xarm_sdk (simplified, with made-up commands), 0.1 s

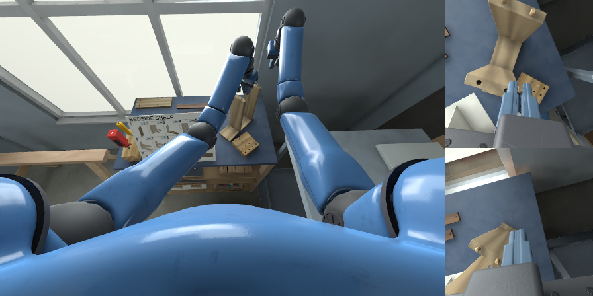R 794 -276 1220, 37 -2 -93, -6 -100 0, 0. L 659 -140 1184, 22 -23 -95, -59 -80 6, 6. Base. Head -2 62. Camera 95 -3 1677, 47 -2 -88, -4 -100 0
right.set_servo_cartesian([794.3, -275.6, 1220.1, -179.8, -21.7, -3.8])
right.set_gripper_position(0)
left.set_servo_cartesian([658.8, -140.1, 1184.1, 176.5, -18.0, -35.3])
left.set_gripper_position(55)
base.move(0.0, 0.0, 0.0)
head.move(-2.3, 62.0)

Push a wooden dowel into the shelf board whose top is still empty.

right.set_servo_cartesian([793.9, -275.7, 1220.3, -179.8, -21.7, -3.8])
right.set_gripper_position(1)
left.set_servo_cartesian([661.7, -125.2, 1180.6, 179.5, -15.2, -36.4])
left.set_gripper_position(0)
base.move(0.1, -0.1, 0.0)
